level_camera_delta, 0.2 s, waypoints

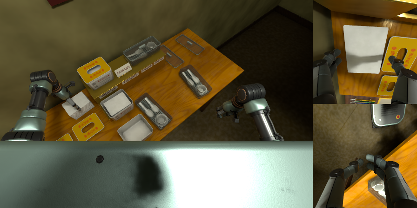R 360 688 251, 0 100 -1, -100 0 8, 5, tips 0 -11 145, 12 11 147, -12 11 147. L -501 732 353, 0 100 0, 68 0 -73, 115, tips 0 66 146, 12 -65 147, -12 -66 147. Base. Head 0 65. Camera 834, 0 91 42, 100 0 0

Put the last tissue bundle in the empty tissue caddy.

R501500500501498500499t500500500i500500500m500500500 L500526500500500500499t500500500i500500500m500500501 B500499500 E498500
